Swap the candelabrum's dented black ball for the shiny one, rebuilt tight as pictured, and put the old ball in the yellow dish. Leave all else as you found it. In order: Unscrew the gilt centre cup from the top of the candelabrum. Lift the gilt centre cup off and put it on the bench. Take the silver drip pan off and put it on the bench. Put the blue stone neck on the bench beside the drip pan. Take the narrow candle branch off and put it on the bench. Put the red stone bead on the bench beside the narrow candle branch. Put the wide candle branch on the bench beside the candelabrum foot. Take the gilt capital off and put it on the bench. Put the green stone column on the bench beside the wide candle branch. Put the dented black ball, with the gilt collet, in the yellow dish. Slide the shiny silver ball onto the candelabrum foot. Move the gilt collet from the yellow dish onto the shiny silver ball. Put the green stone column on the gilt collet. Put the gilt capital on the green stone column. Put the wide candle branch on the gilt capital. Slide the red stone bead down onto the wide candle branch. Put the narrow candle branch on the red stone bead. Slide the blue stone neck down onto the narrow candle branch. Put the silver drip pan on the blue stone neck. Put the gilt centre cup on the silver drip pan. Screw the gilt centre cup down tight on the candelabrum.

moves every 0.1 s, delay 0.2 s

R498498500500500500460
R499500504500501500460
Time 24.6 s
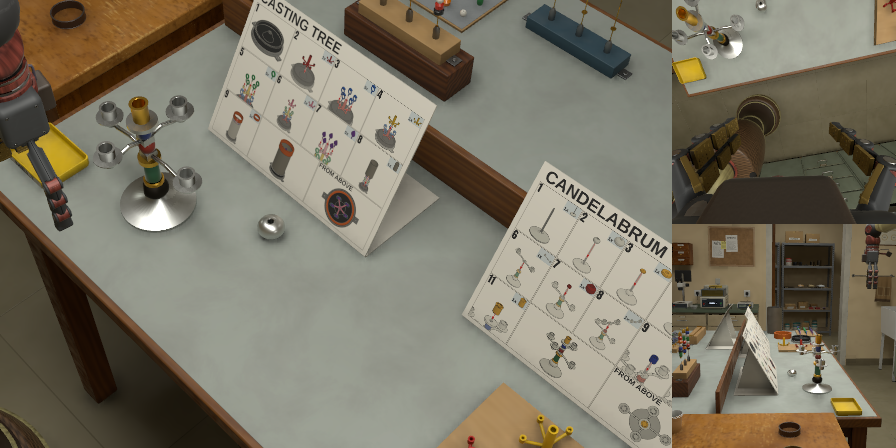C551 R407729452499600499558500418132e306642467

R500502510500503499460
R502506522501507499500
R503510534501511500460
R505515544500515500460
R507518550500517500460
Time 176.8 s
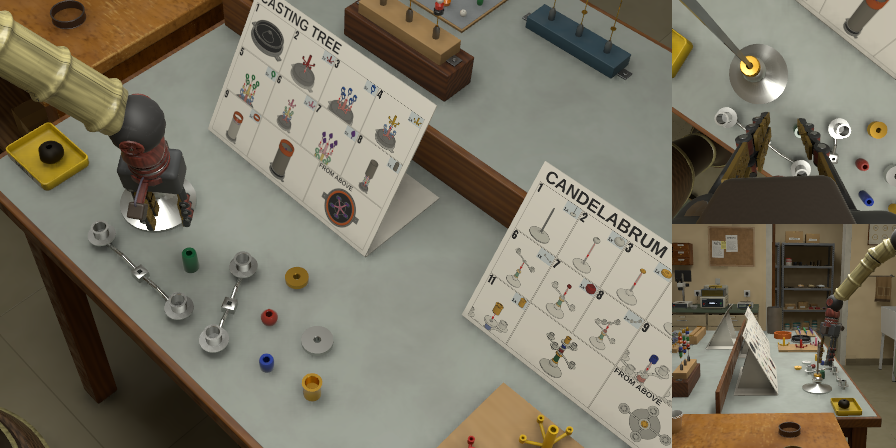C551 R435816508501599514599501488044e358677483

R504514494491500500500
R502510498495500499500
R499505500497500499500
hold
R499499500
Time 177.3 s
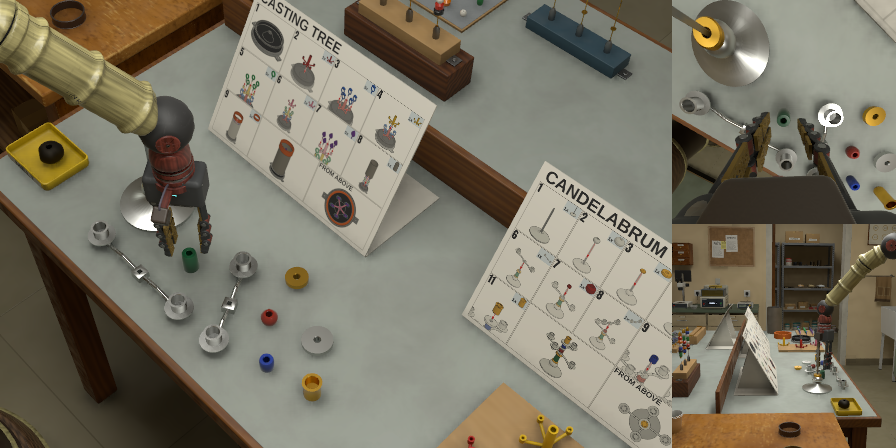C551 R438823504500600500599500488044e364682486

R499499500500500500500
hold
R499502500
R498507500
R498513500
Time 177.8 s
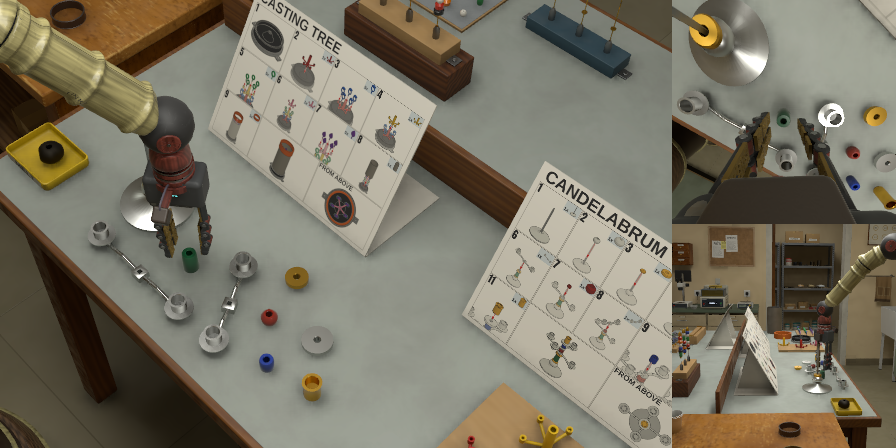C551 R439823504500600500599500488044e364682486

R499515501500500500468
R498512501
R498508500
hold
hold
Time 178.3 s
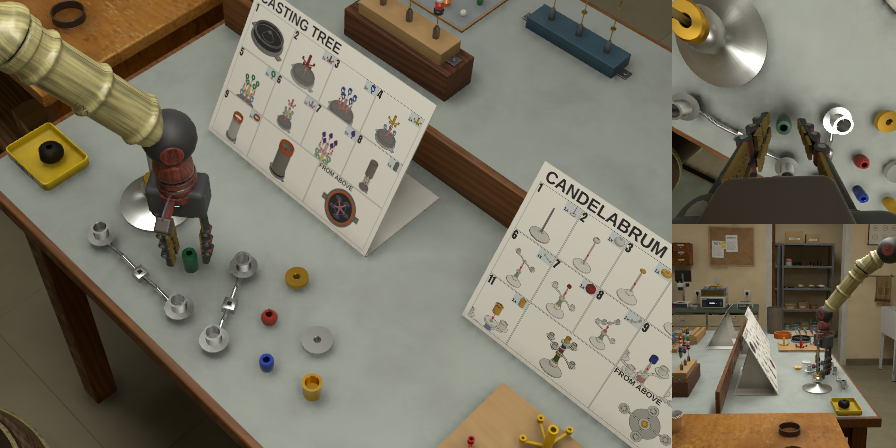C551 R438830504500600500599500488043e367686487

hold
hold
hold
hold
hold
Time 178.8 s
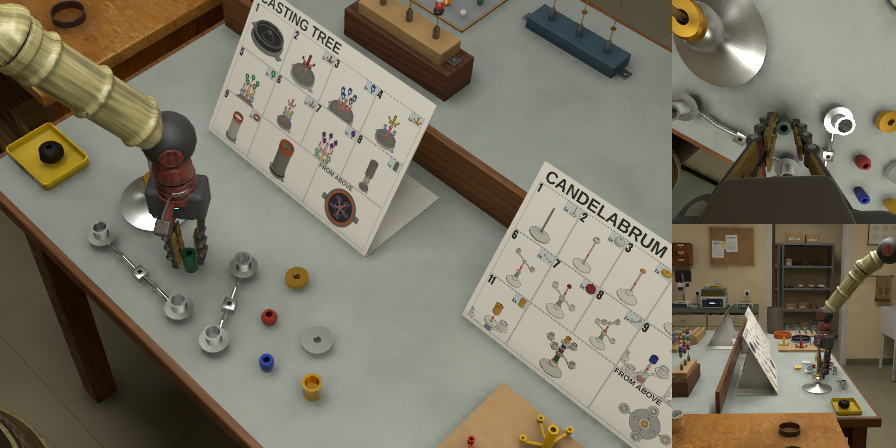C551 R438830504500600500599500488025e367686487

hold
R499499501
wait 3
R498492501
R498484501
R499468501500503500500
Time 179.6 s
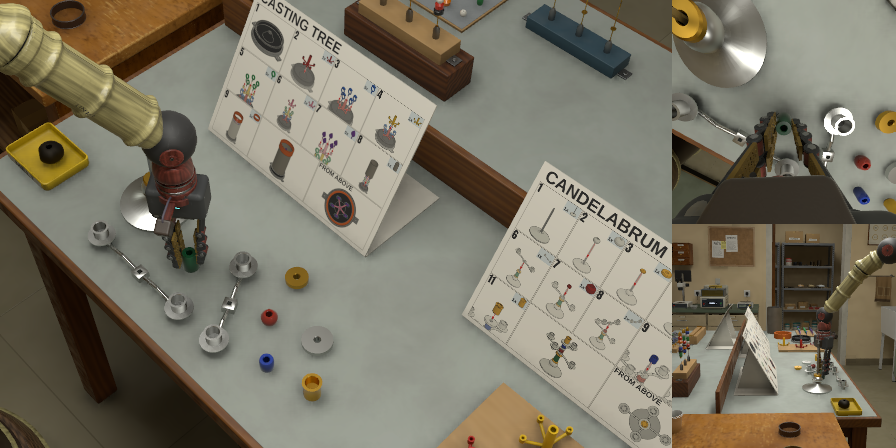C551 R438830504500600500599500488024e367686487

R499456500500506500500
R500445500500508500500
R499442500500508500500
R499440500500509501500
R499440501500509501500
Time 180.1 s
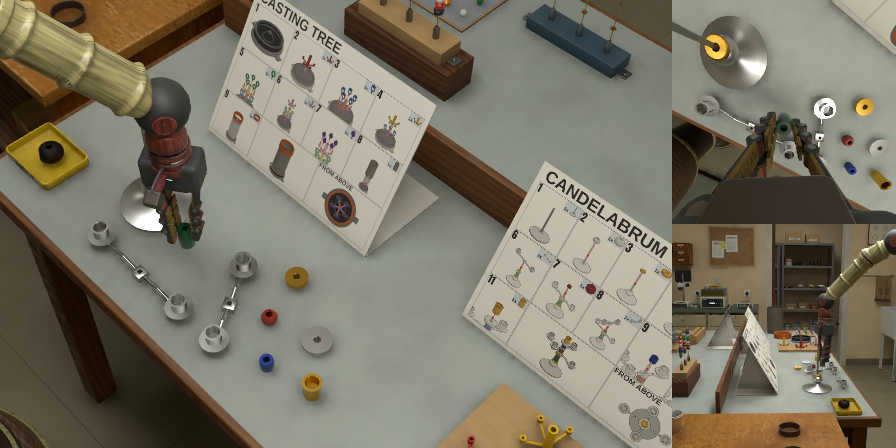C551 R438808504501600500598499478024e357674485

R498441505500509501500
R495441509500510500500
R491443516500511501500
R487446523500512501500
R483454532500512501500
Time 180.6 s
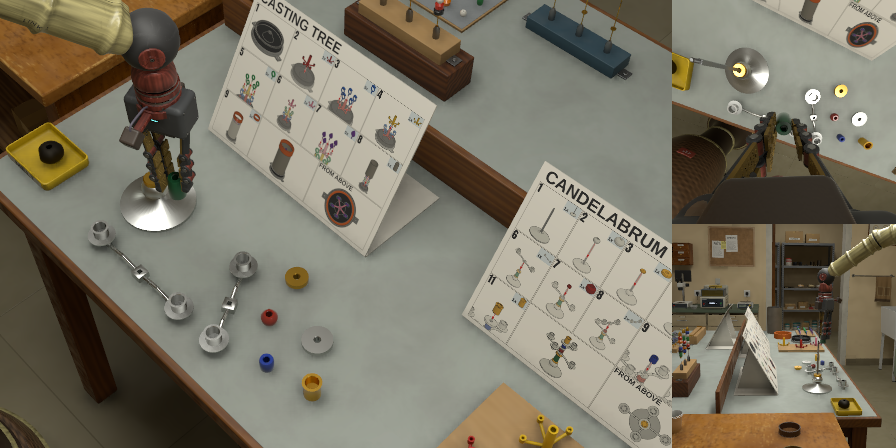C551 R436779508501600500592500461024e345663484

R479462538500512500500
R476471544500511500500
R475479546500510501500
R477487541501509501500
R481493534501507501500
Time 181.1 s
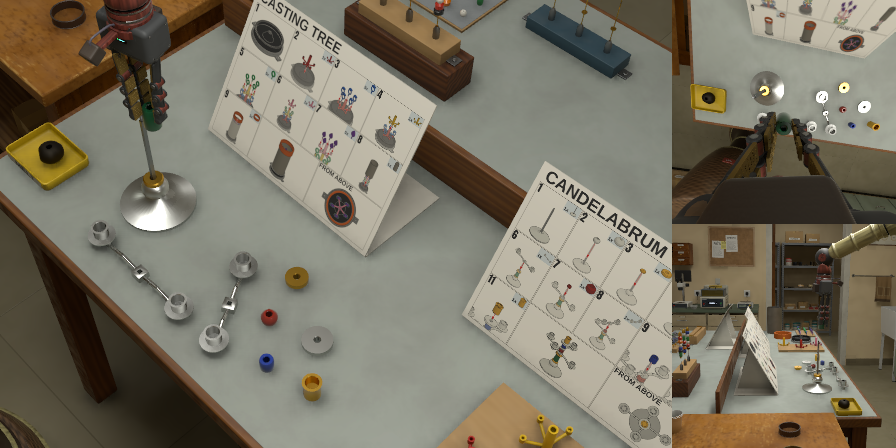C551 R426761527501600499582499443024e335657489

R487497523501504501500
R492498513501502500500
R496499505501501500500
hold
R499498499
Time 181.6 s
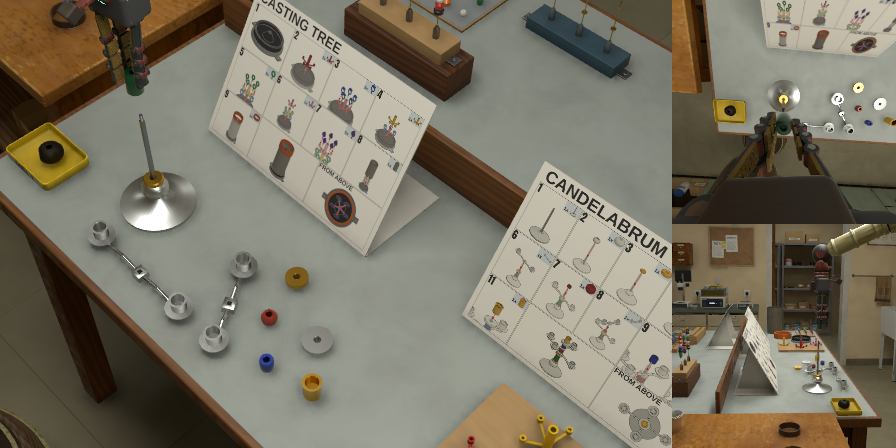C551 R420760539500600500578499437024e333656492

hold
hold
hold
R500499498
hold
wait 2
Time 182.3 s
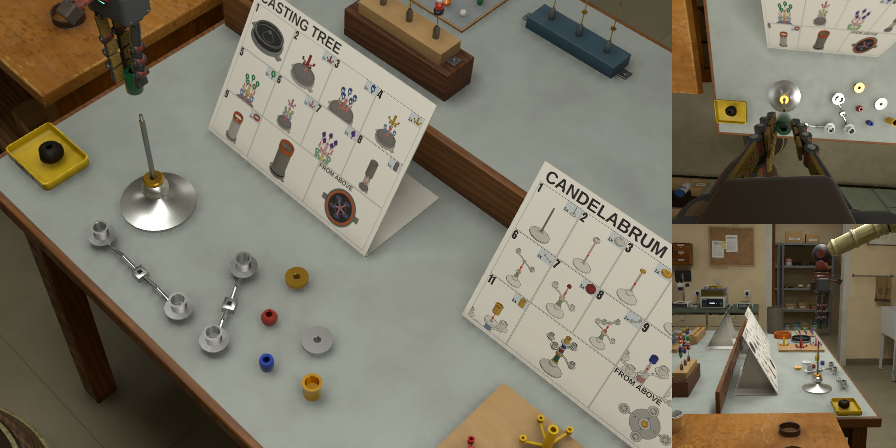C551 R420760538500600500578500437024e333657492

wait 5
R499504499
R499511498
R499520498
R499525499
R498524499
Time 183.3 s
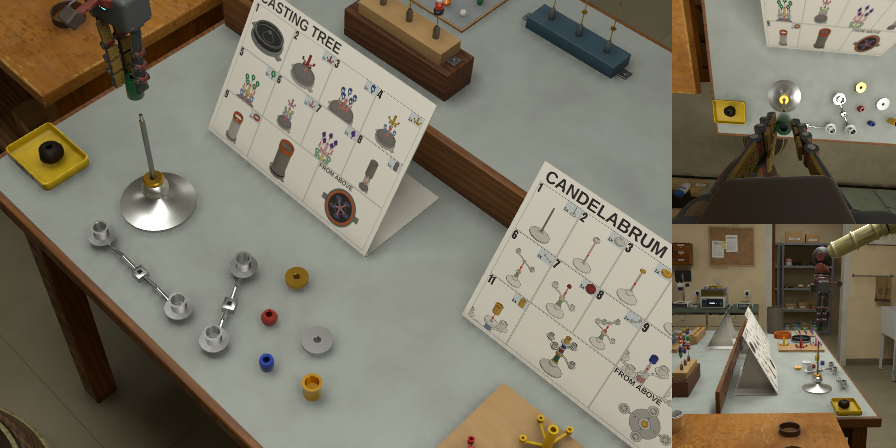C551 R420765538500600500578500437024e334658492

R499519499
R499514499
R499513498
R499515499
R499519499
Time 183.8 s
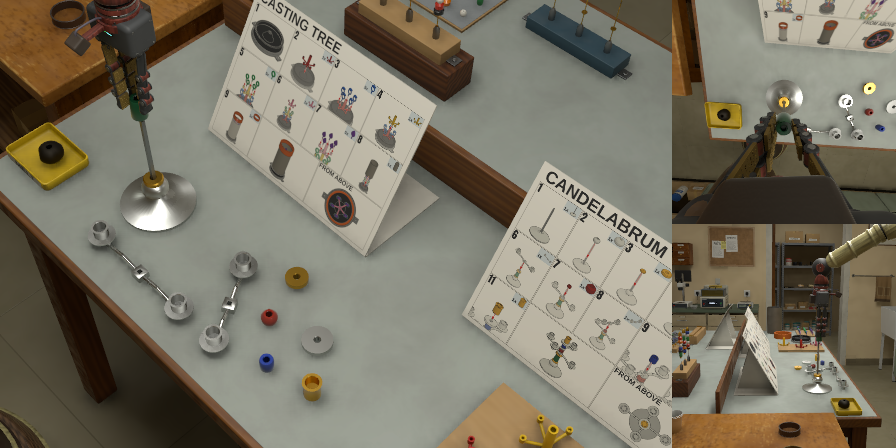C551 R420776538500600500578500437024e337660494

R499527499
R499534498
R499538498
R498538498
R498537498
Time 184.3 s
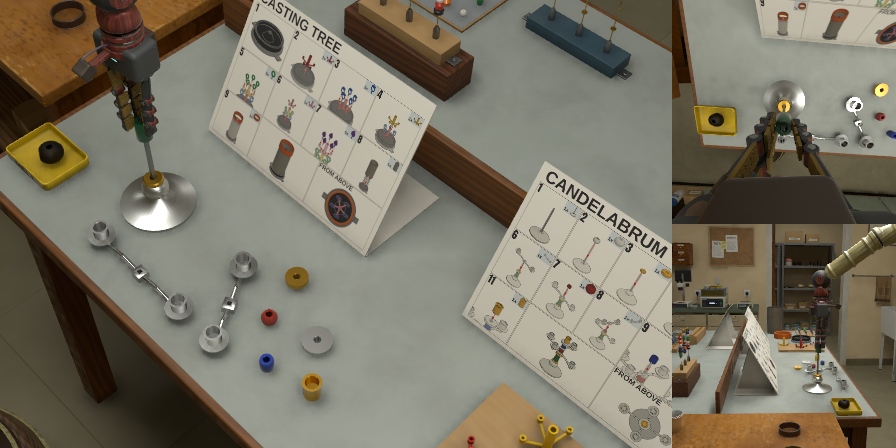C551 R420791538500600500578500437024e342665497

R498536498
R498531498
R498525498
R498517498
R498510498
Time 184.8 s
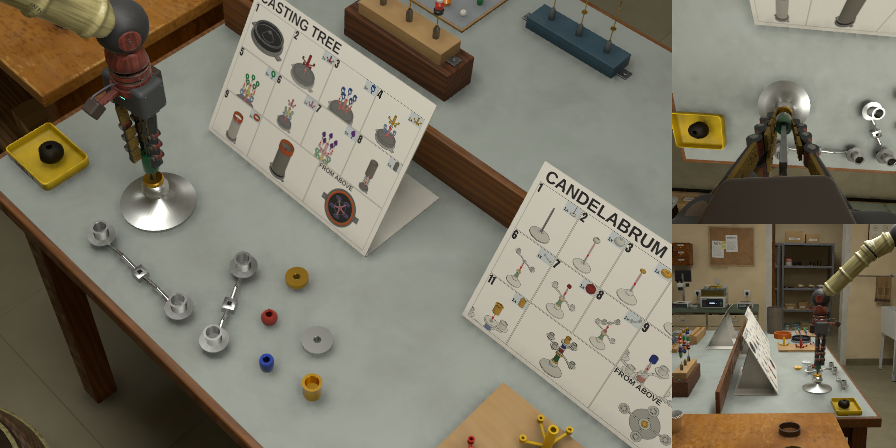C551 R420809538500600500578500437024e349672500

R498504498
hold
hold
R498499498499501501515
hold
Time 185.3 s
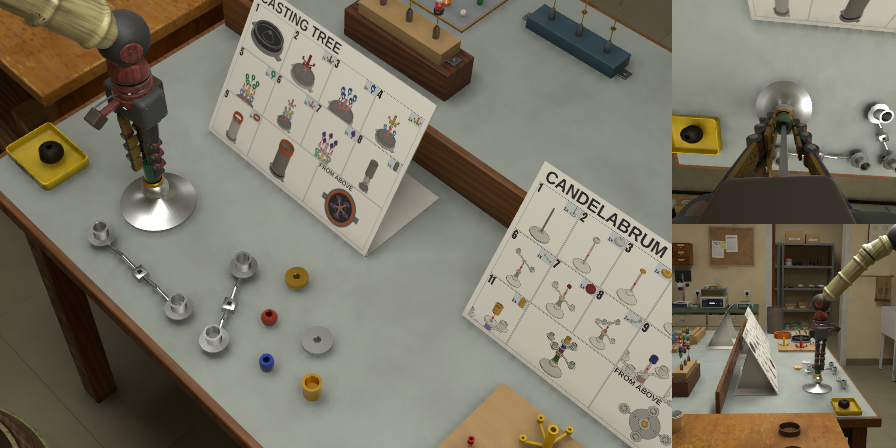C551 R420812538501600500578500437024e350674501

hold
R498499498500500500500
R500498499
hold
hold
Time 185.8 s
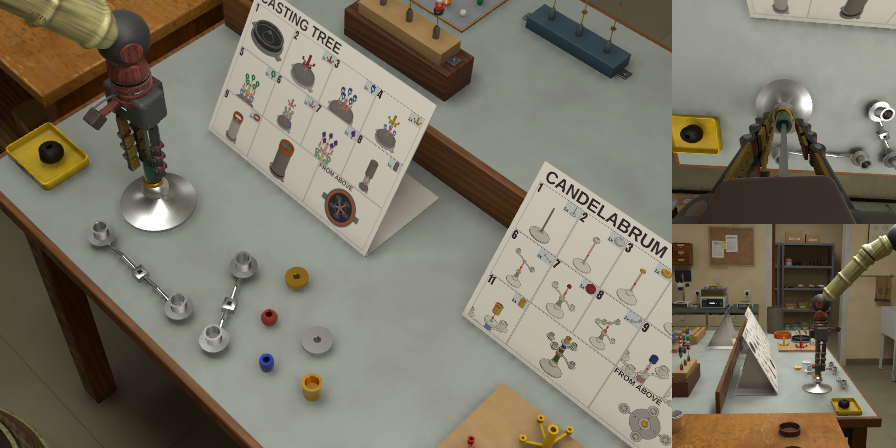C551 R420812538500600500577500437039e350674501

hold
hold
R499492499
R499483499
R500468499
R500456499
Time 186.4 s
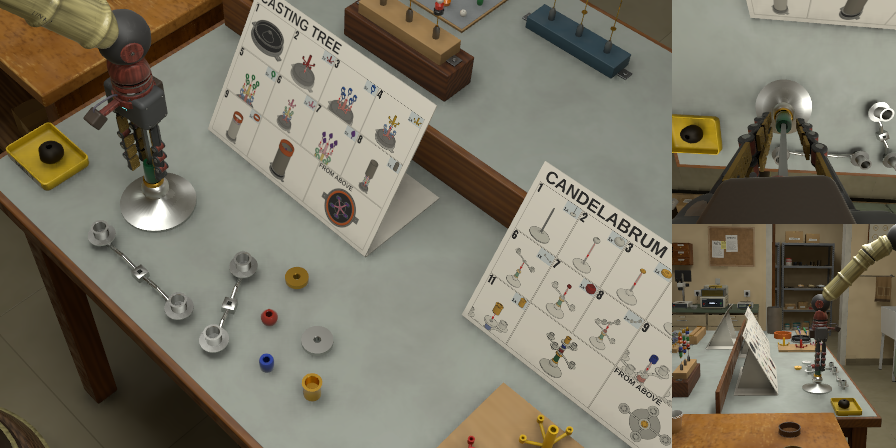C551 R420810538500600500577500437039e349673500

R500445500
R499442500
R500440500
R503443498500500501516
R515454490500502501500
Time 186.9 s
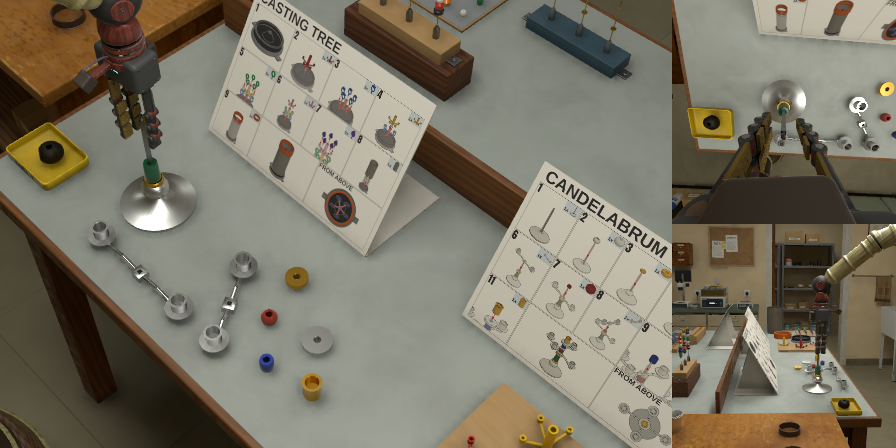C551 R420786538501600500577499437039e339662495

R528469481500504501500
R540486473500506501500
R546495468500507500500
R548499466500507500500
R548499466500507499500
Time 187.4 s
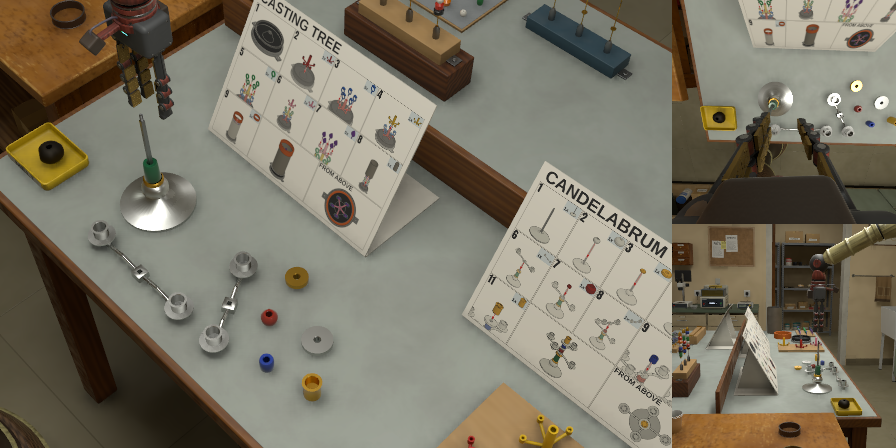C551 R433769530499600500573501432050e345663491

R548499467499507499500
R547501467499507499500
R547505468499508499500
R546511469500509499500
R543520471500509499500
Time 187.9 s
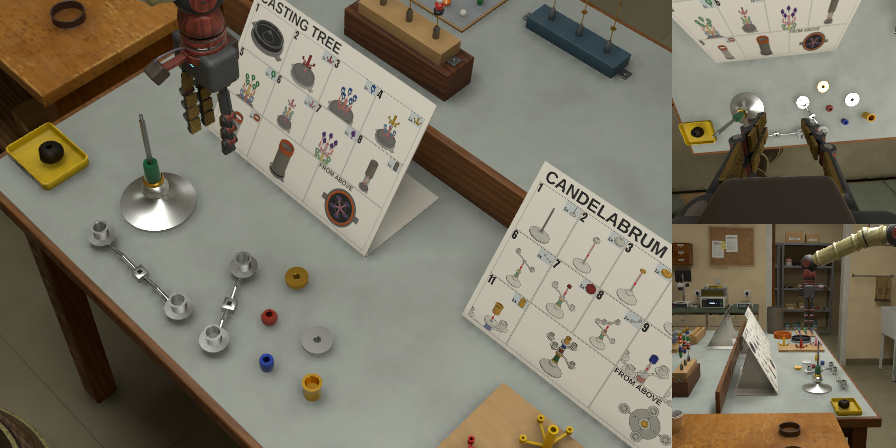C551 R458770513499600500564501423055e363674487

R539528473500509499500
R532537477499510498500
R525544482499510498500
R517551488499509499500
R511554493500509499500
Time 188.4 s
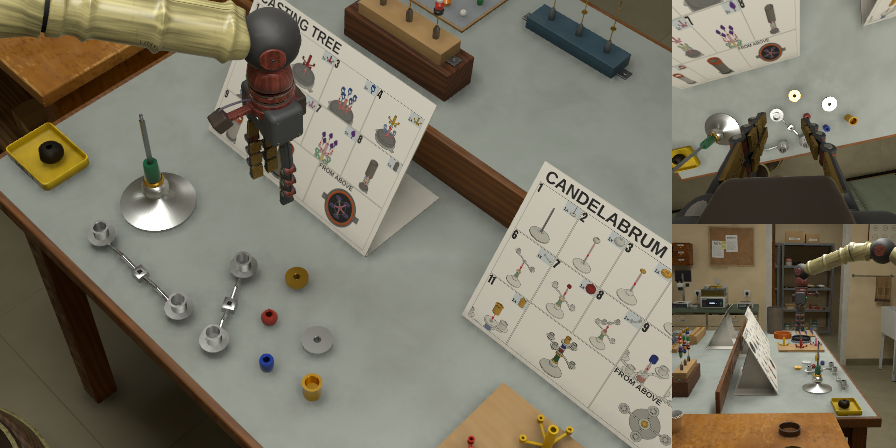C551 R479784499499600500550501413055e380691483

R505556497500508498500
R500554498500508498500
R497547500500506499500
R497538501500505499500
R498525501500503499500
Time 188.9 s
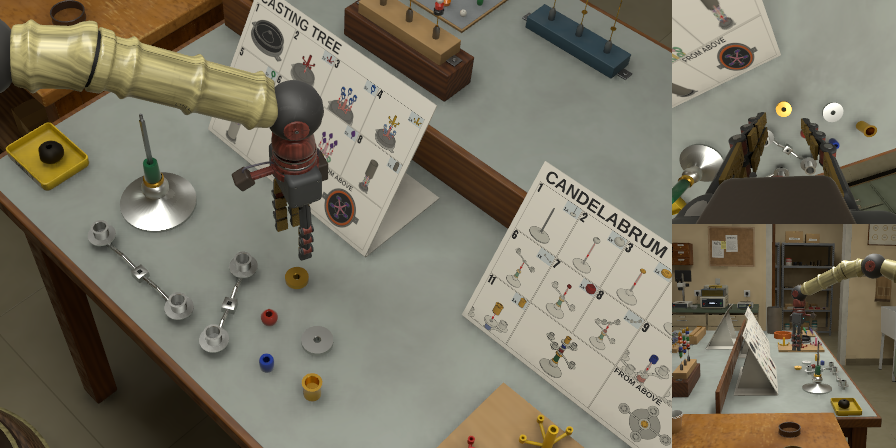C551 R484812496499600500536500407055e388706482

R497515501500502499500
R498505500500501499500
hold
hold
hold
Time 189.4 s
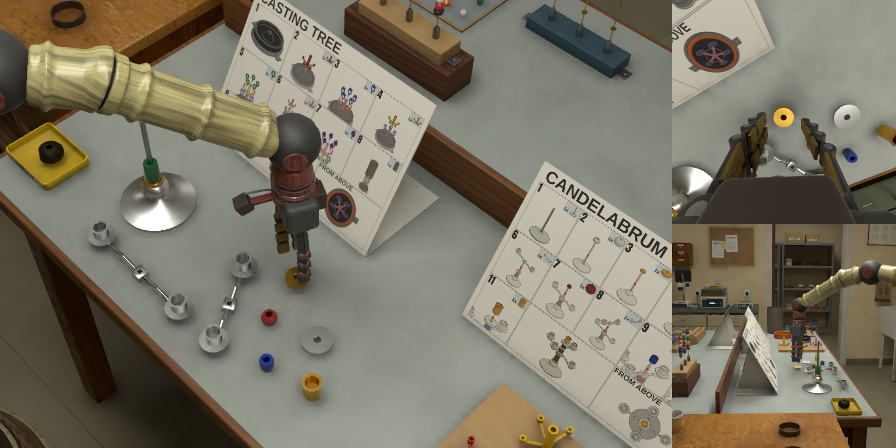C551 R484823496500600500532500405055e389709483

hold
hold
R498498502
hold
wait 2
R498504500
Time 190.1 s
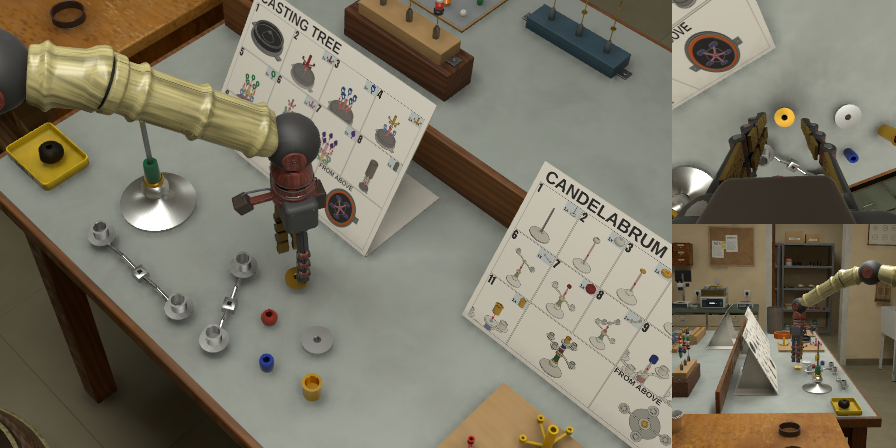C551 R484823497500600500532500405055e389709483

R498511500
R498520500
R499524500500500500469
R498520500
R499512500
R499503500
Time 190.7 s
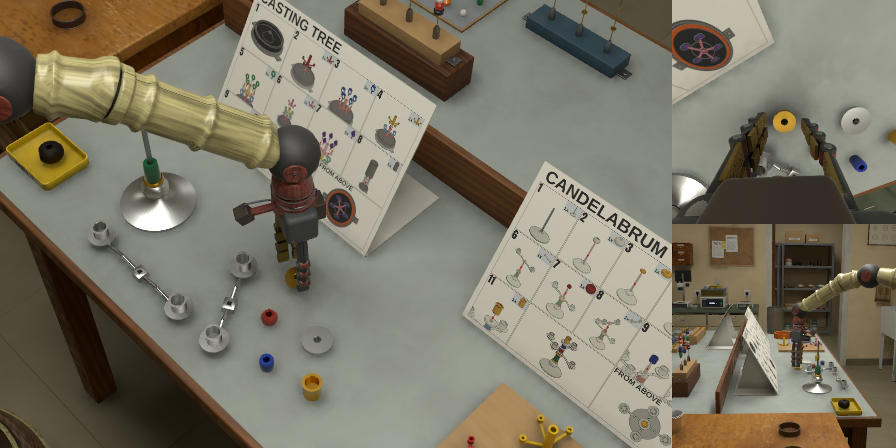C551 R484832497499600500532500405055e391715483

hold
hold
hold
hold
hold
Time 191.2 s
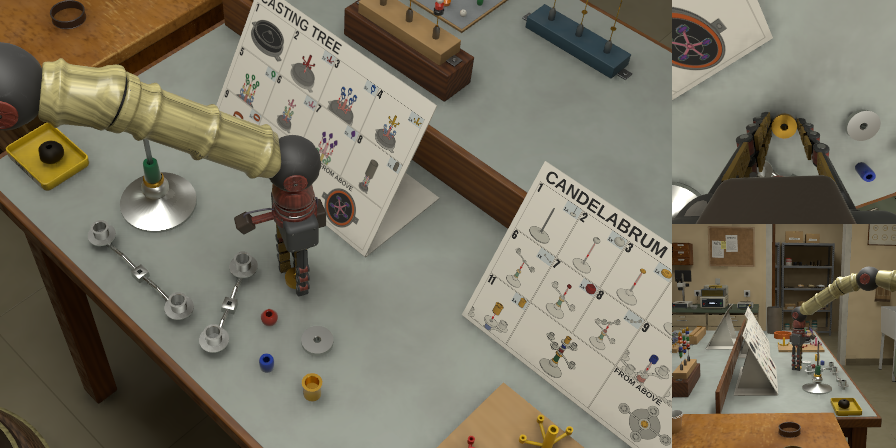C551 R484834497500600500532500405038e392716483

R498492500
R498483500
R499467500500502500500
R499455500500504500500
R499445500500506500500
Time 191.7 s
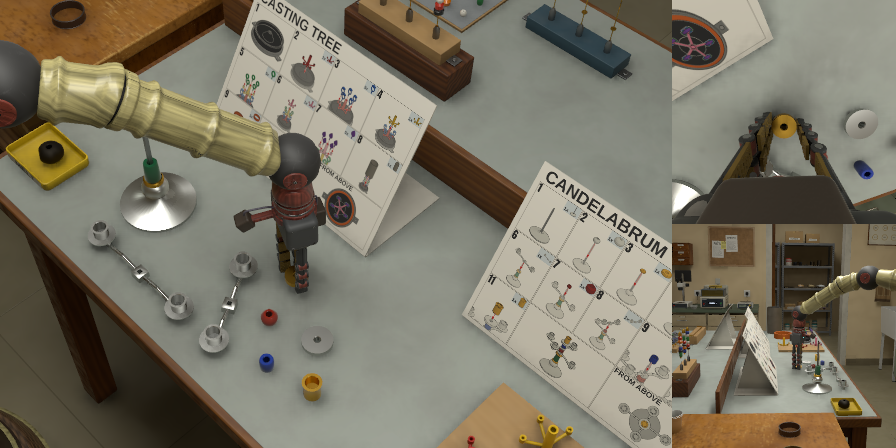C551 R484830497500600500532500405038e390712483

R498441501500506500500
R499440501500507501500
R498440501500507501500
R495441503500507501500
R490441506500507500500
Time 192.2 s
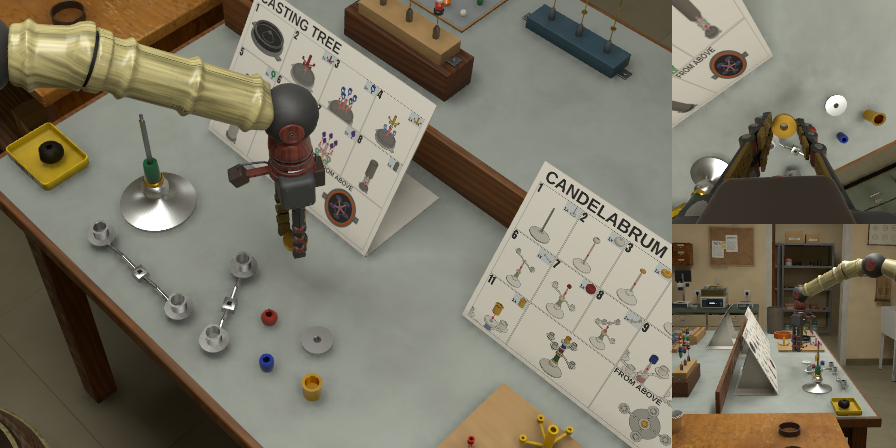C551 R484803497500600500522500402038e384698482

R483443511500508500500
R476447516500509501500
R468455521500509501500
R462463525500509501500
R456473529500508501500
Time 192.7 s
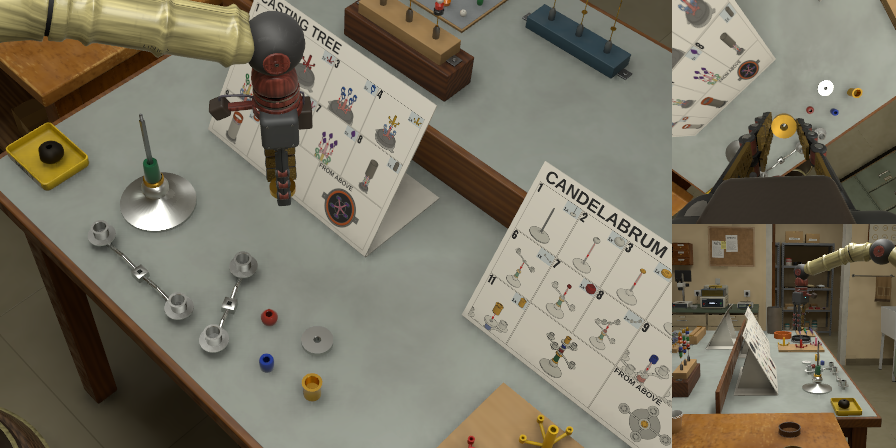C551 R476775502500600500507500400038e373682484

R453480531500508501500
R451489532500508501500
R450494533500507501500
R450497533500507501500
R450498533500507501500
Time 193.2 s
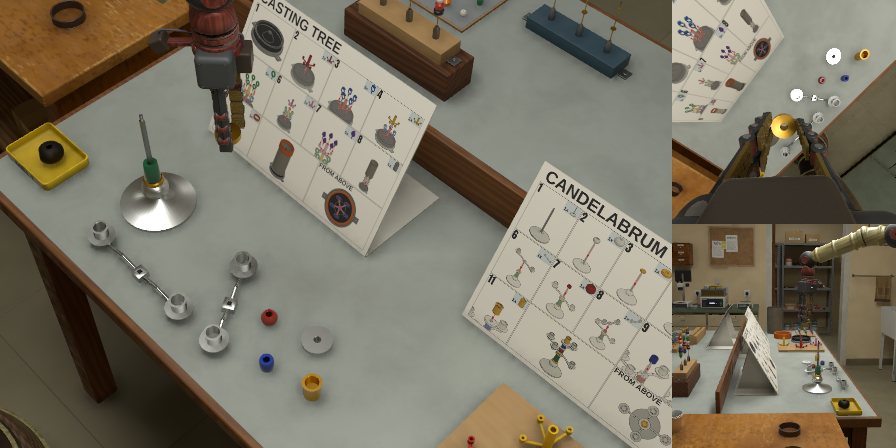C551 R454765517501600500492500400038e354667489

R450498532501506501500
R452498531501506501500
R458497527501505501500
R466498522500504501500
R477499514500503501500
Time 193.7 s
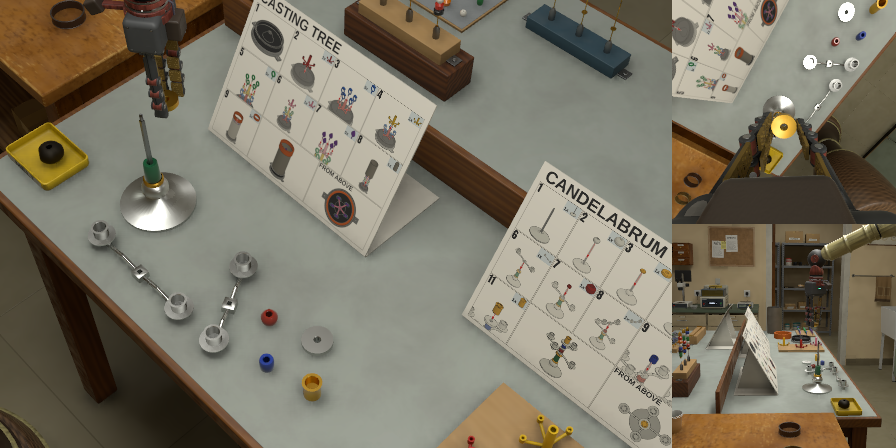C551 R429765533501600500481500402038e338659492

R486499508500502501500
R494499503
hold
hold
hold
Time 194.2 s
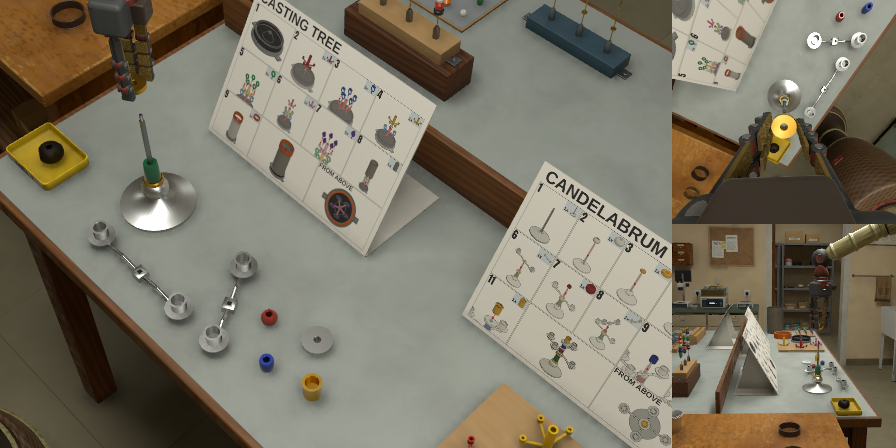C551 R420765539500600499477499403038e334657493

hold
hold
R499499498
hold
R500498498
hold
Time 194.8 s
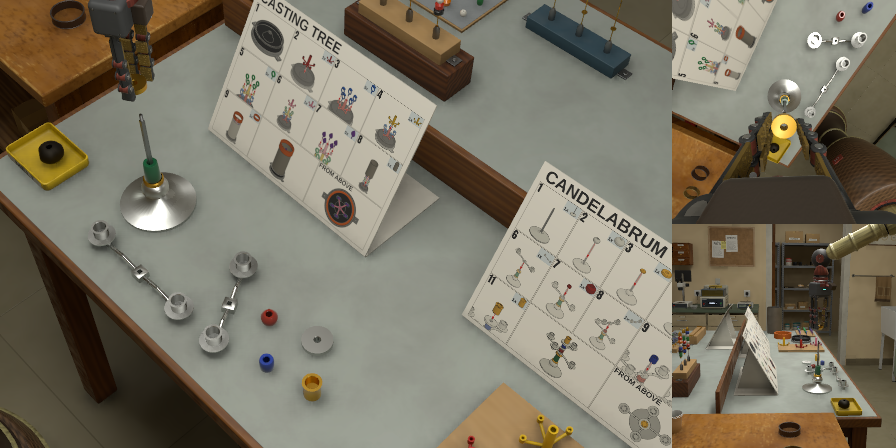C551 R420765539500600499477499403038e334657493

hold
R499499499
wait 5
R499503499
R499510498
R499520498
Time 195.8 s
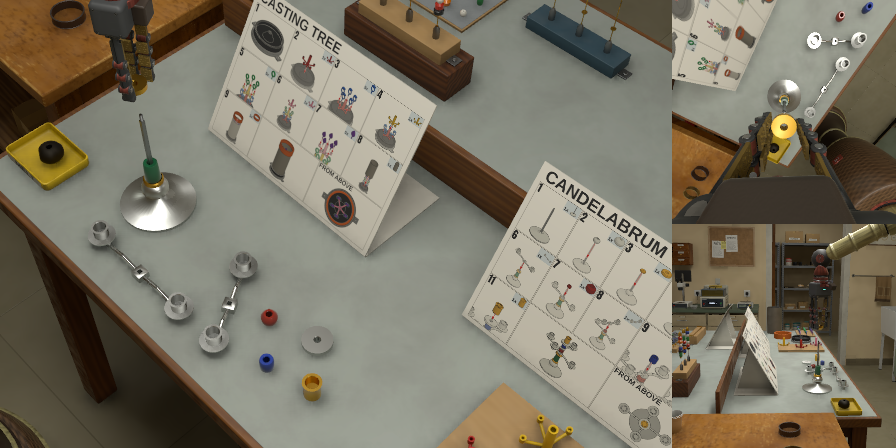C551 R420765539500600499477499403038e335658493

R499525498
R499524499
R499519499
R499515499
R499513498
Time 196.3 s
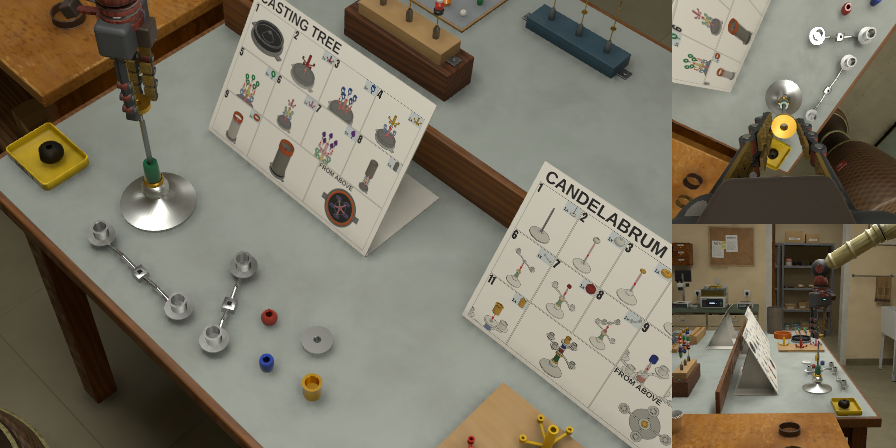C551 R420777539500600499477499403038e338661495

R499513499
R499516499
R499525499
R499532499
R499536498
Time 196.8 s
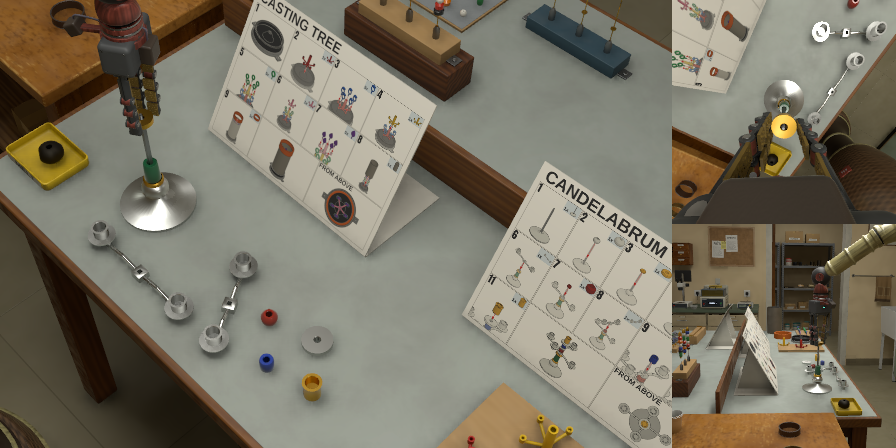C551 R420787539500600500478500403038e341664496

R499534498
R498530498
R499523498
R498516498
R499509498
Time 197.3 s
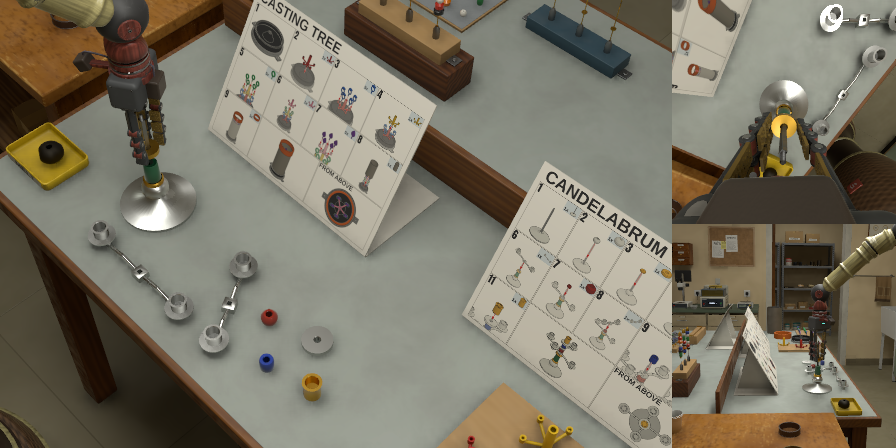C551 R420804539500600500478500403038e348670499

R499503498
hold
hold
R499499499500501500516
hold
hold
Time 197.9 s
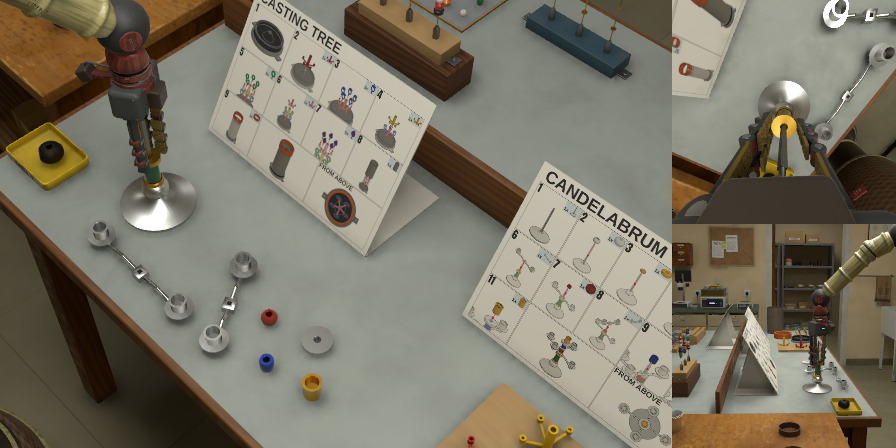C551 R420807539500600500477500403038e349671500

hold
hold
hold
R499497499
hold
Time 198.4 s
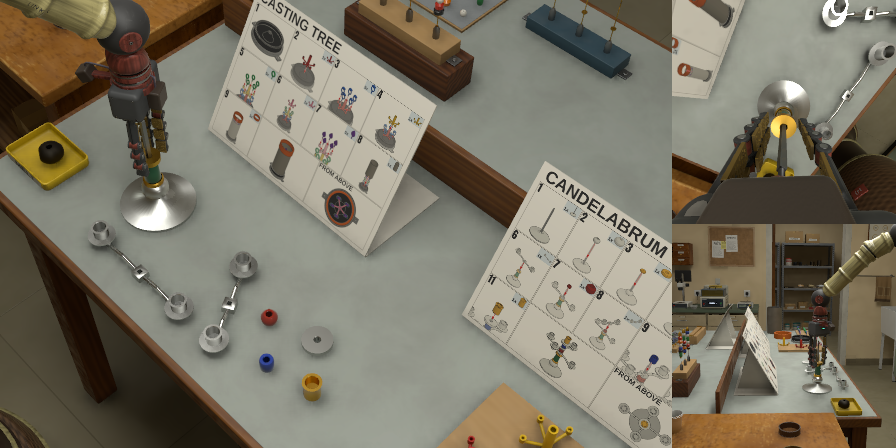C551 R420807538500600500477500403054e349671500

R499498499
hold
hold
R499492499
R499484499
R500469499
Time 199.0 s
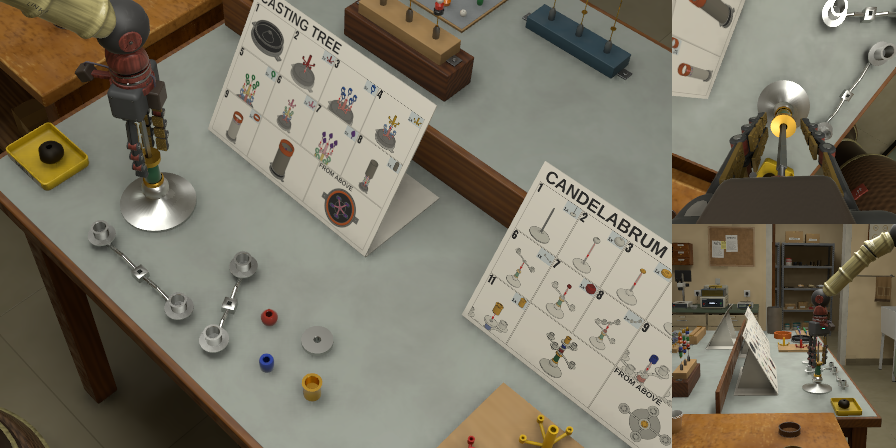C551 R420806538500600500477500403054e348671500

R500458499
R500448500
R499445499
R499444497
R499449491500501501488
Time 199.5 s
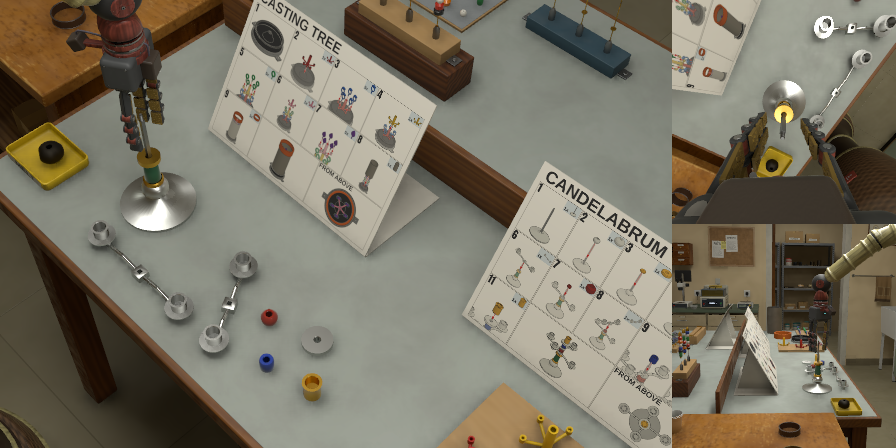C551 R420785538501600500477500403054e340663496

R498464475500504501500
R497482458500507501500
R496499447500510501500
R496510445499511500500
R496521449499513500500
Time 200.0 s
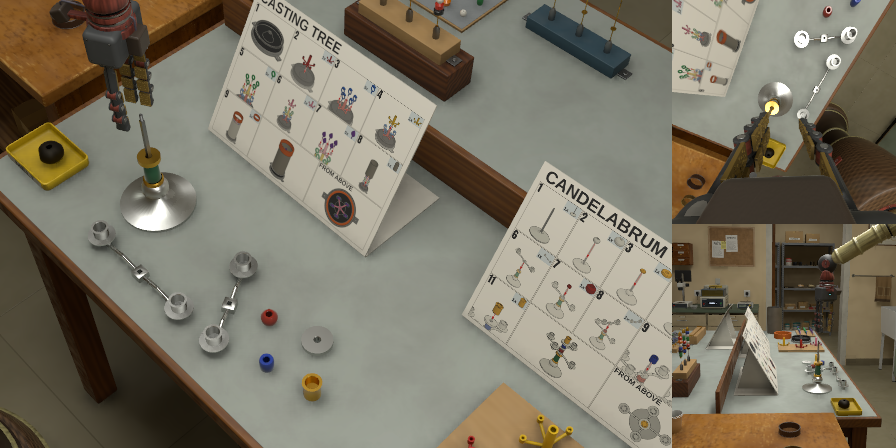C551 R419770524500600501468501405042e332656487

R496530455499513500500
R496540463499513500500
R497546471499513500500
R497552480499513500500
R498554487499512500500
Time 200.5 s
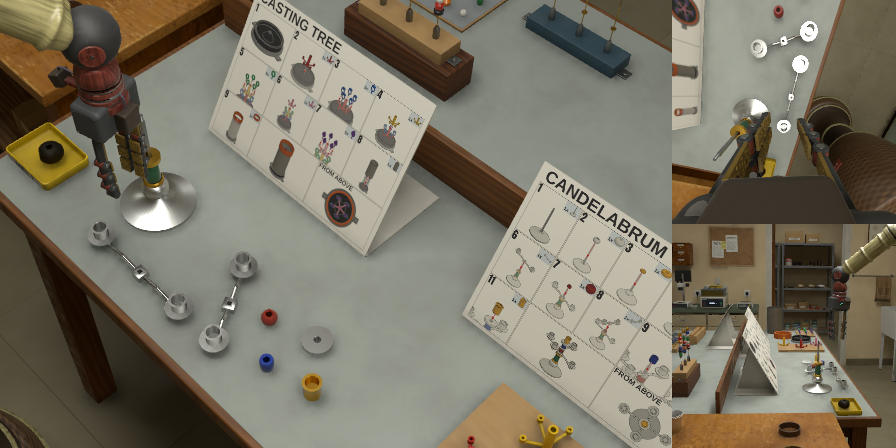C551 R418788502499600501447500415042e335658481

R498555493499511499500
R498552497500510499500
R498545500500508499500
R498536500500506499500
R498525501500504499500
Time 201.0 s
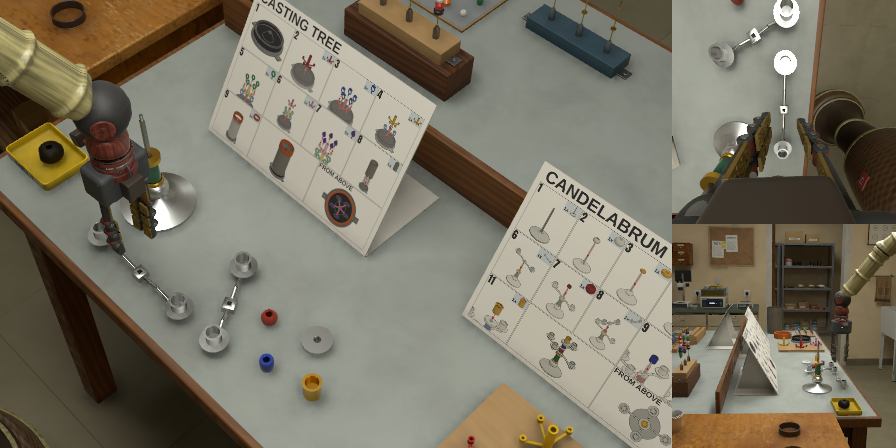C551 R418815498499600500432500427042e349669482

R498514501500503499500
R499505501
hold
R499499500
hold
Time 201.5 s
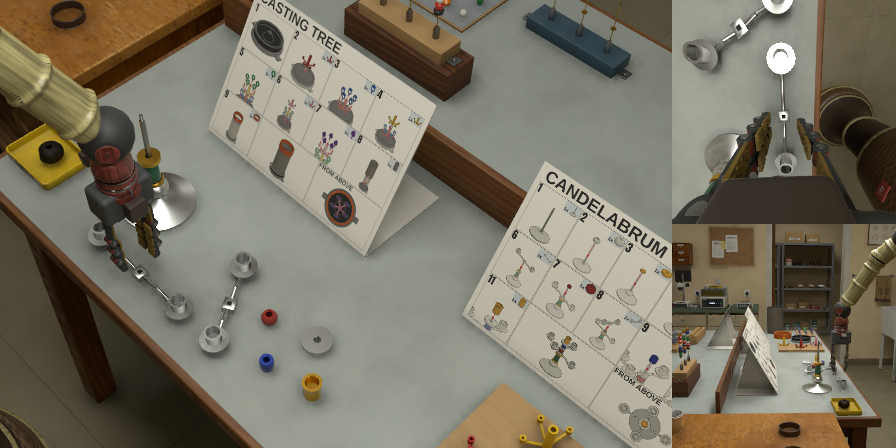C551 R417823499500600500429500430042e353673483

hold
hold
hold
R499498501
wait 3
R499506500
R499513500
R498523499
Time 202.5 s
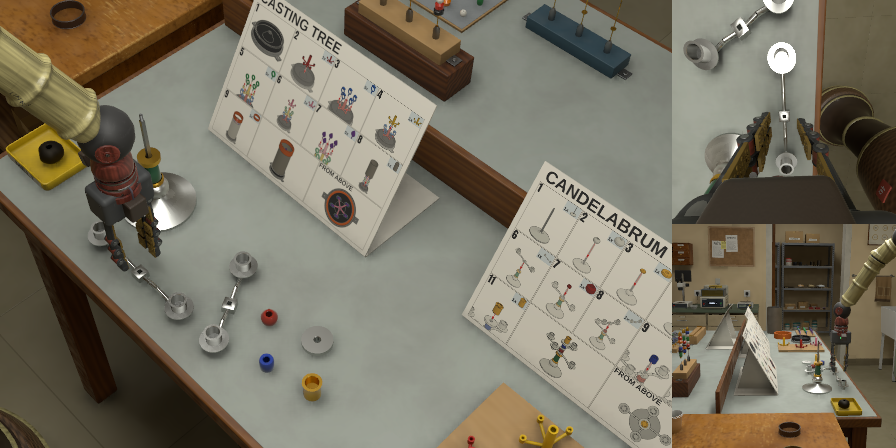C551 R418823499500600500429500430042e353673484

R499526499500500500470
R498522499
R499513500
R499505500
hold
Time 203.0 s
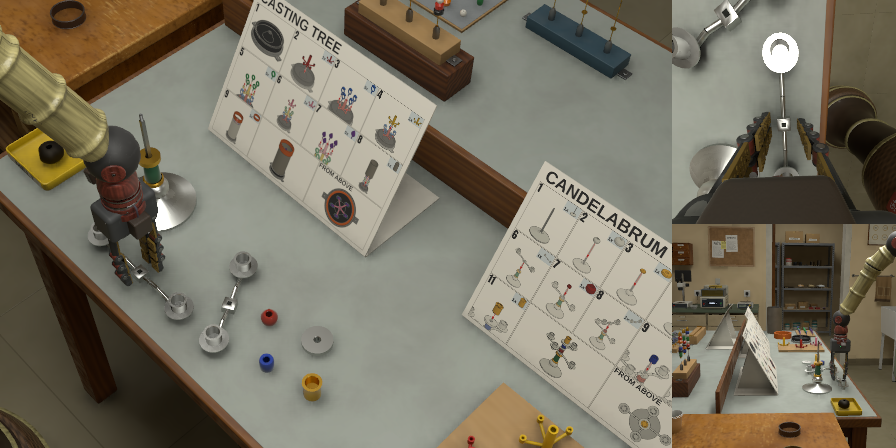C551 R418834499499600500429499430042e359680485

hold
hold
hold
hold
R499492500
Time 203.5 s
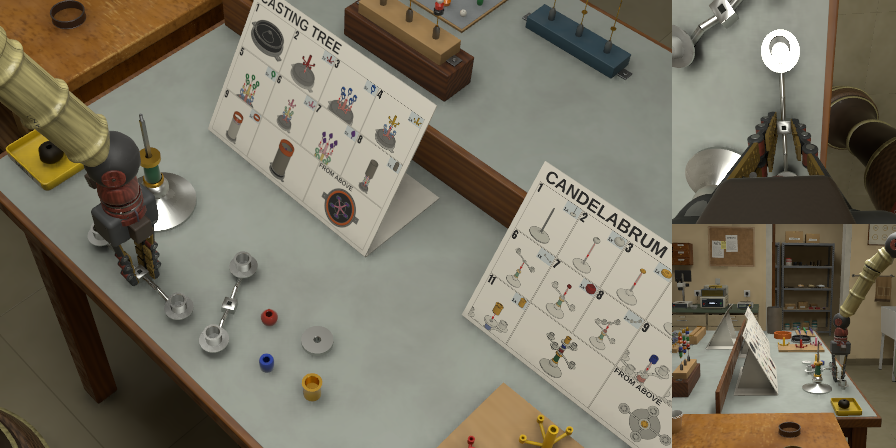C551 R418835499500600500429500430022e360681485

R499485500
R499471500
R498459500
R499449501
R499445501
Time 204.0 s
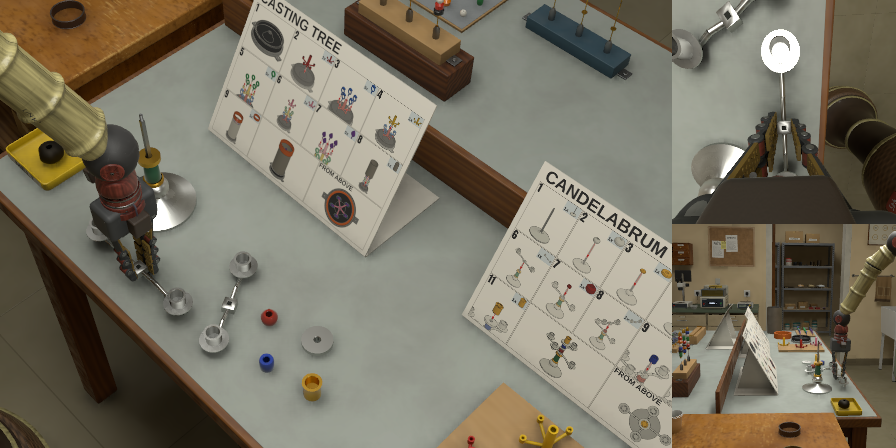C551 R418828499500600500429500430021e354674484

R500443502
R500443503
R500444506
R500445511
R500447519
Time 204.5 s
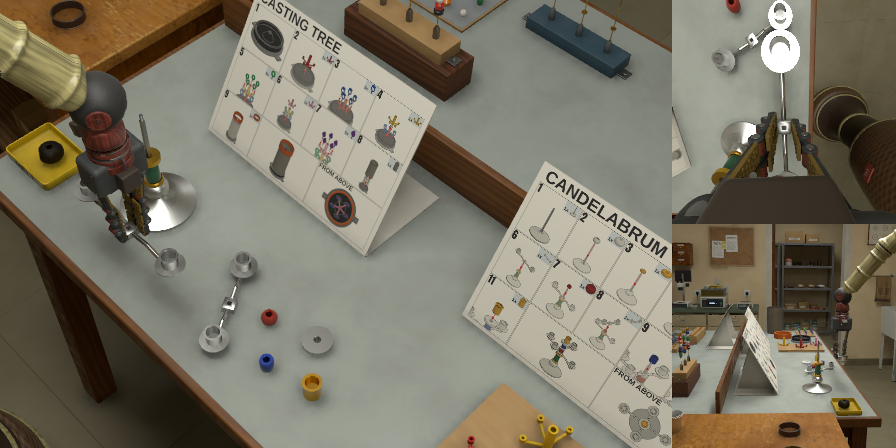C551 R417801500500600500429500430021e340662481

R500451528
R500458537
R501465543
R501474547
R500482548
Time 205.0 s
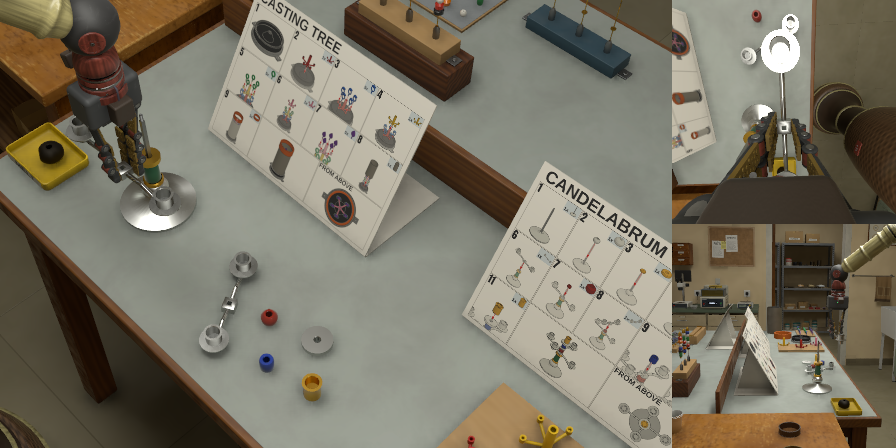C551 R418777513500600499429500430021e332656484

R500490542
R500493534
R499496523
R499497513
R499498505
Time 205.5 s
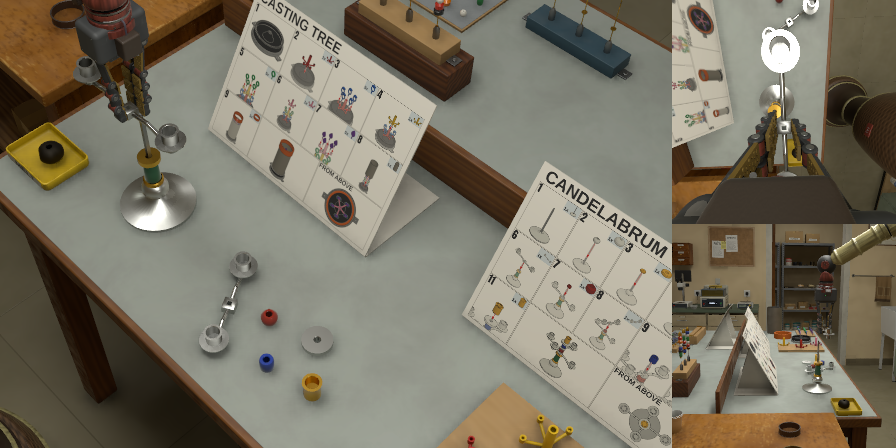C551 R418771534500600499429499430021e334657492

hold
hold
hold
hold
hold
